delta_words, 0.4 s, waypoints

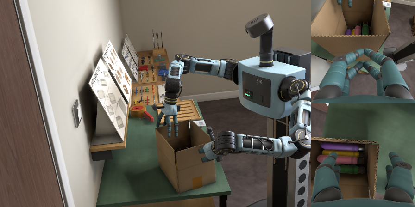R -27 753 1545, -22 97 -9, -39 0 92, 112, tips 19 -66 131, 19 66 131, -19 66 132, -19 -67 131. L 134 772 1304, -25 64 72, 95 -1 33, 0, tips 19 8 131, 19 -5 131, -19 -6 131, -19 6 131. Base. Camera 1756, -4 37 93, 99 11 0

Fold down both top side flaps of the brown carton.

R right 4 down 1 near 25 cw 2 close 1t500500500i500500500m500500500r500500500 L left 12 up 1 away 21 tipaway 0t500498499i500504498m500504498r500496498 B500500500
